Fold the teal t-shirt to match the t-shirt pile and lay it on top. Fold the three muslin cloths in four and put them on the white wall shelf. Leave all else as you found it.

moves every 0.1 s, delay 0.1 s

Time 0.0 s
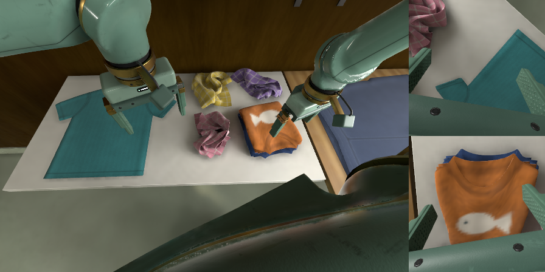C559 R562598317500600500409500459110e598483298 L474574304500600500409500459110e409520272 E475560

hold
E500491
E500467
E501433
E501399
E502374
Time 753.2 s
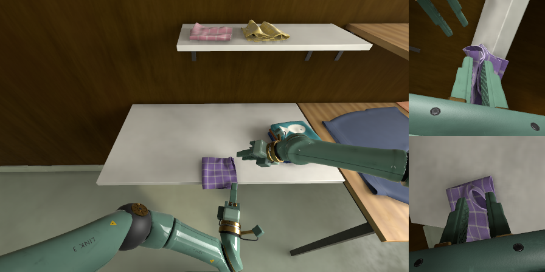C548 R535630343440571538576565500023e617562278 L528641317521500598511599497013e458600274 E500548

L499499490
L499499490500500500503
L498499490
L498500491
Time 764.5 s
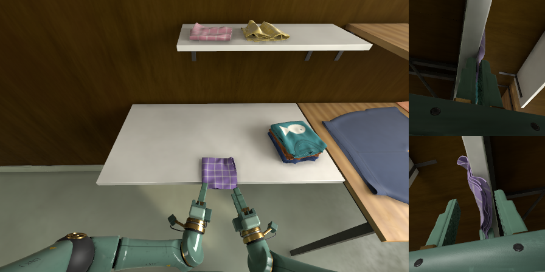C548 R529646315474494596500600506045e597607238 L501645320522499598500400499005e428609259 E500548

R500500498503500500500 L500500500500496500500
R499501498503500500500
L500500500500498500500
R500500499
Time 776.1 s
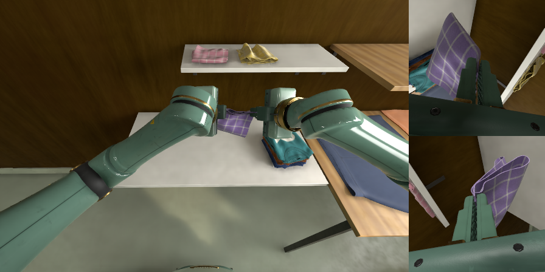C548 R536576345474559576500579439003e613571279 L508576346525560576500421561005e436585294 E500548

R500478500e499476498 L500477500e499477496
R500478499e499476498 L500478499e499478497
R500479499e499477498 L500479499e499479496
R500480500e499477498 L500479500e498478496
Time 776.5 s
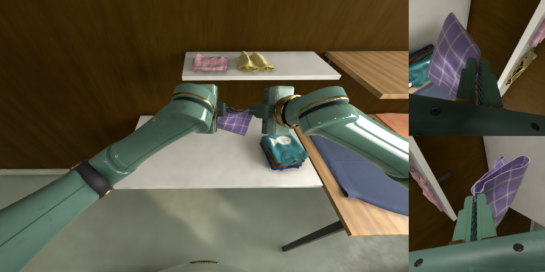C548 R536576347474559576500579439003e613570280 L508576348525559576500421561005e436585294 E500548

R500478500e499476498 L500478500e499477497
R500478499e499477498 L500479500e499478497
R500479499e499478498 L500479499e499479496
R500479499e499477499 L500478499e499479497
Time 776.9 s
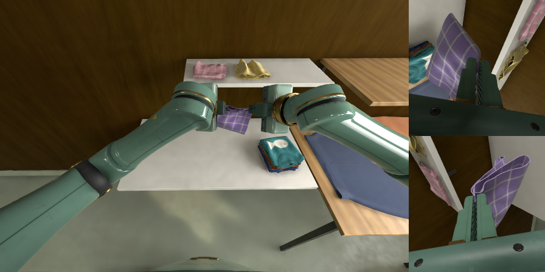C548 R536576349474559576500579439003e613570281 L508577350525560576500421561005e436584295 E500548

R500479500e499477499 L500478499e499479497
R500478500e499477499 L500478500e500479497
R500479500499500500500e499478499 L500479500e499479497
R500479499e499478499 L499479500e499479497
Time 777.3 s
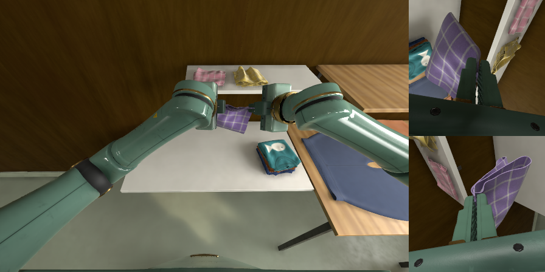C548 R536577351474559576500579439003e613569281 L508577352525559576500421561005e436584295 E500548

R500478499e500477499 L499478500e499479497
R500477499e500476499 L500477500e500478498
R500478500e500477499 L501478499e500478498
R500479500e500478499 L500479499e500479497
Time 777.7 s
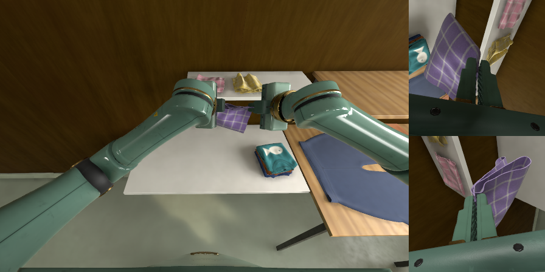C548 R536577352474560576500579438003e613569282 L508577353525559576500421561005e436584295 E500548

R500478500e500477499 L500478499e500479497
R500477499e500476500 L500477500e501479498
R500478499e500477500 L500479500e501480498
R500480500e500479499 L500480499e500481497
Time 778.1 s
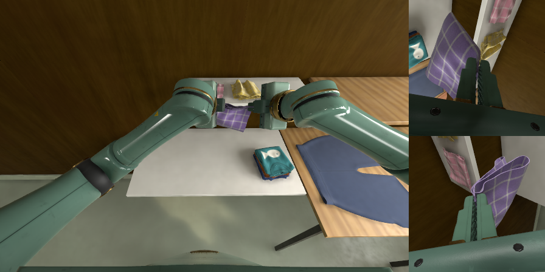C548 R536577352474560576500579438003e613569282 L508577354525560576500421561005e437585295 E500548

R500482500e500479498 L500481499e499481497
R500485499e500481498 L499484500e499483496
R500489499e500487499 L499489500e499489497
R500493500e500493500 L500494500e501495498
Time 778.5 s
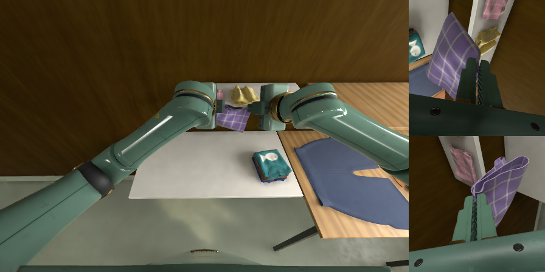C548 R536579353474560576500579438003e613569282 L508579354525559576500421561005e437586295 E500548

Re500497501 Le501500499
hold
hold
hold
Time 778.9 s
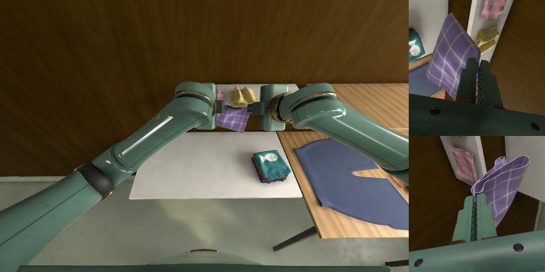C548 R536579353474560576500579438003e613569282 L508579354525559576500421561005e437586294 E500548

hold
B501498500
B505494500
B509488500
B512483500
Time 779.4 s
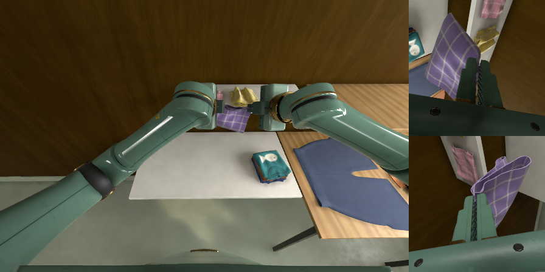C548 R536578353474560576500579438003e615569283 L509579354526559576500421561005e439586296 E500548

R502501501 B516478500
B520473500
B523469500
B525466500
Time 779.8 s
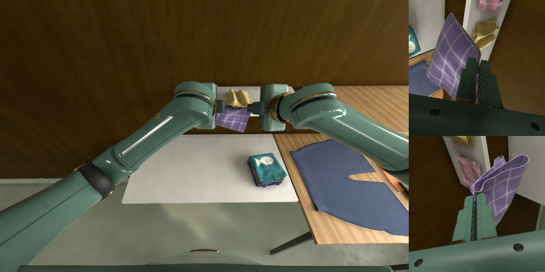C548 R536579353474560576500579438003e615569284 L508579354525559576500421561005e439586296 E500548

B527463500
B528461500
B529460500
B529460499
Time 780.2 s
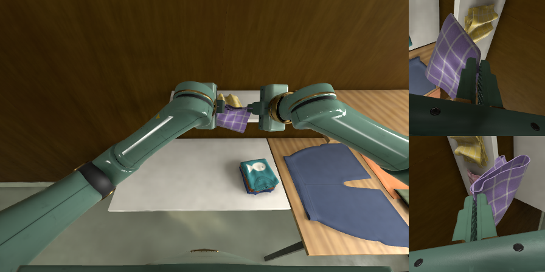C548 R536579353474560576500579438003e615569283 L508579354525560576500421561005e439586296 E500548

B529460499
B528462500
B527464500
B525466500
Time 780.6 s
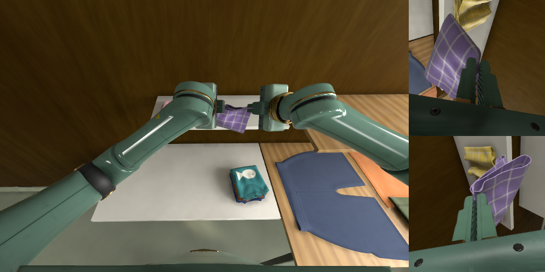C548 R536579353474560576500579438003e614569283 L508579354525560576500421561005e439586296 E500548

R499499499 B522470500
B519474500
B516478500
L498499498 B512483500
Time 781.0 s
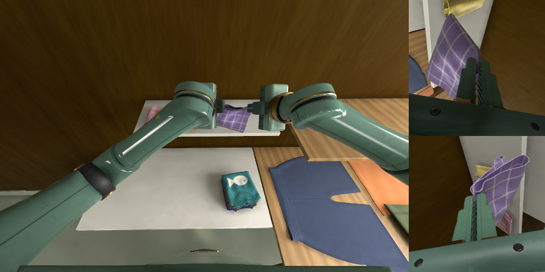C548 R536579353474560576500579438003e614569283 L508579354525560576500421562005e438586295 E500548

B508489500
B504495500
hold
hold
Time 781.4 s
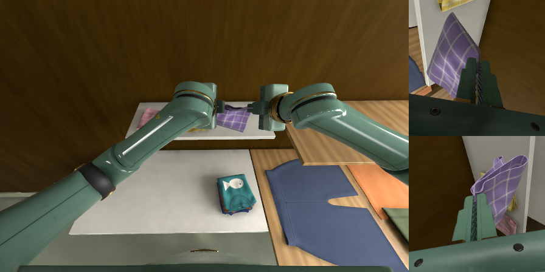C548 R536579353474560576500579438003e612569282 L508579354525560576500421562005e437586294 E500548

hold
hold
R504500507 L504500507
R507500514501500500500 L507500514
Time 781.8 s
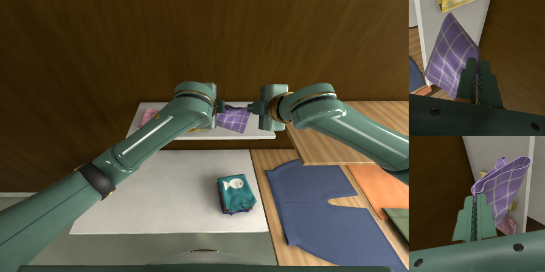C548 R536579353474560576500579438003e613569282 L508579354525560576500421561005e437586295 E500548

R511500522 L511499522501500500500
R514500527501500500500 L514499527
R515500530501500500500 L515500530502501499500
R515500530502500500500 L514500530
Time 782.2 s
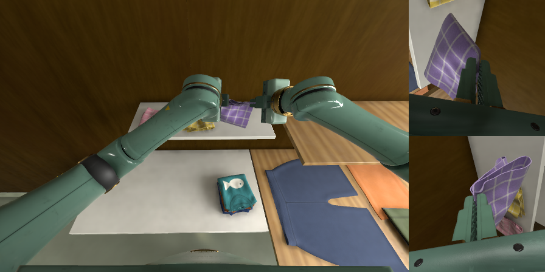C548 R541579363474559577500579439003e613568283 L513579364525559577500421561005e441581298 E500548

R513500530 L512500529
R511499529502500500500 L510500529502500500500
R510500529502500500500 L509500529
R509502529 L508501529
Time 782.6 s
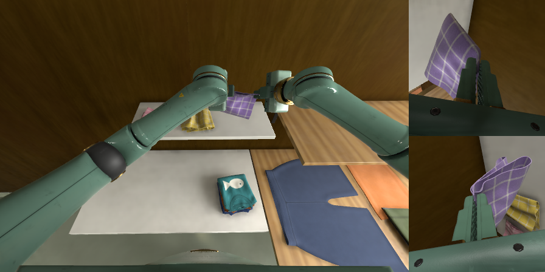C548 R546579375474557578500580441003e611567285 L518579377525557578500419559005e446574302 E500548

R509504530502500500500 L508503529502501500500
R508506530 L508506530
R507508529502501500500 L507508529502500499500
R506509528 L506509528
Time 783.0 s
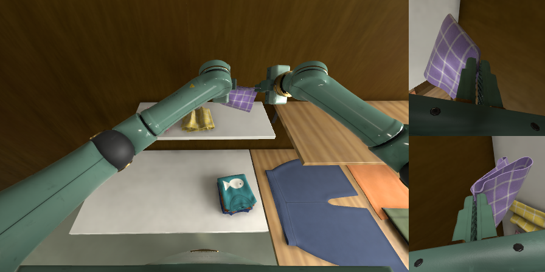C548 R550582388474556579500581442003e607567289 L522581389526556579500418558005e452568304 E500548

R506510526502500500500 L505510525
R504510522 L504510522501500500500
R502510517 L502509517502500500500
R501509513 L500508512
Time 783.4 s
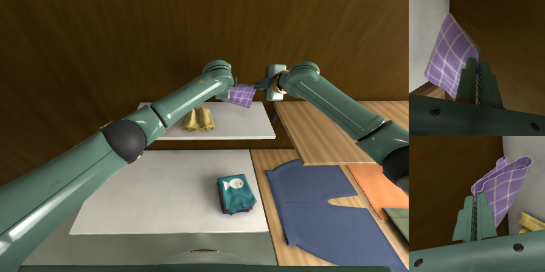C548 R552586398474555580500582443003e601568292 L524586400526555580500418557005e460562304 E500548

R500509510 L499509509
R500509508 L499509508
R500508505501501500500 L499508505
R501507501 L500507501
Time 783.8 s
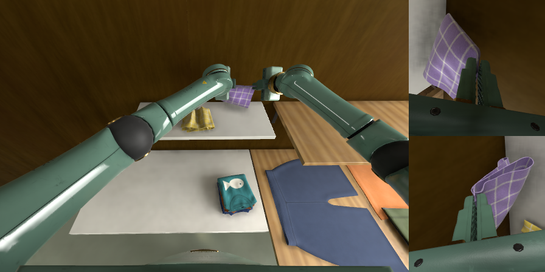C548 R552590403474554580500583444003e598569294 L524590404526554580500417556005e464560304 E500548

R500506495501500500500 L500507496501500500500
R500506490 L500506491
R500506488501500500500 L499505488501500500500
R500504487502500500500 L499505487501500500500
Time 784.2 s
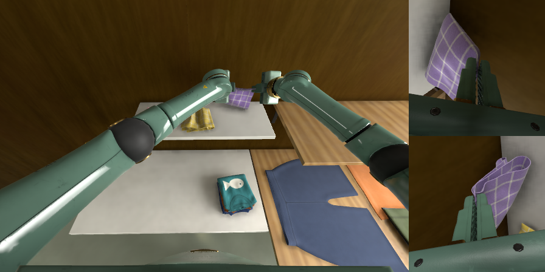C548 R552593401474553581500583445003e600571292 L524593402526553581500417555005e461564303 E500548

R500504487 L500505487501500500500
R500504487502500500500 L500504487502500500500
R499504486 L500504486502500500500
R499504485502500500500 L500504486502500500500
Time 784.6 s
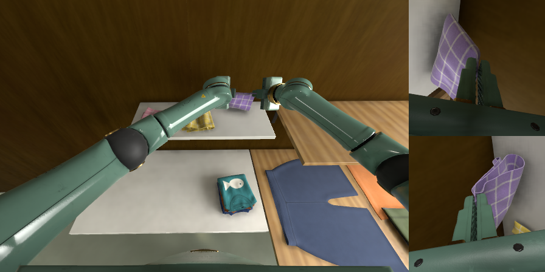C548 R552595396474551582500585447003e603574287 L524595397526551582500415553005e456570302 E500548

R500504486502500500500 L500504486502500500500
R500505486502500500500 L500505486502500500500
R500506487503500500500 L500506487503500500500
R499507487503500500500 L500507487503500500500e492511496
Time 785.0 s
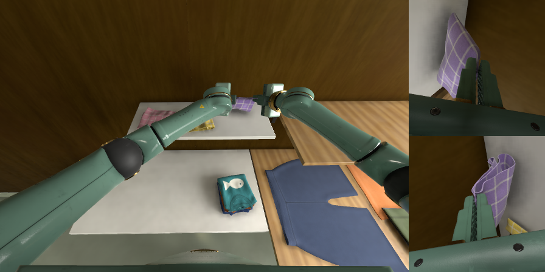C548 R552597390474549583500586449003e606577283 L524597391526549583500414551005e453576300 E500548

R499508487503500500500 L500507487504500500500e492510495
R500508487503500500500 L500508488504500500500
R500508488504499500500 L501509488504500500500
R499509488504500500500 L500510488504500500500
